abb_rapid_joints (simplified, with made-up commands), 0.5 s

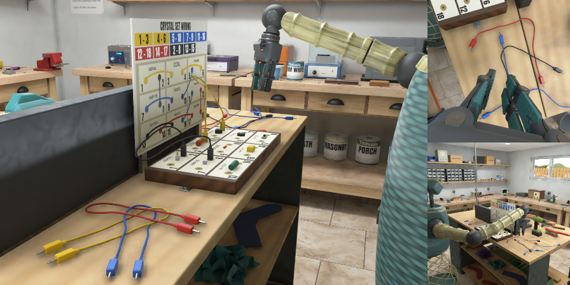R joints 103 66 96 80 -78 -102 -55, 772 -559 1020, 5 19 -98, 95 -31 -1, 24. Torso joints 489. Base. Camera 52 684 1219, 57 -77 -27, -80 -60 2
MoveAbsJ [102.7,65.9,96.0,79.9,-77.9,-102.2,-54.9], v10, fine, tool0;
g_MoveTo 24.1;
Set_torso [489.3];
Set_base [0.0,0.0,0.0];

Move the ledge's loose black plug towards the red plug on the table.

MoveAbsJ [100.3,64.7,93.3,65.9,-79.4,-100.7,-75.4], v300, fine, tool0;
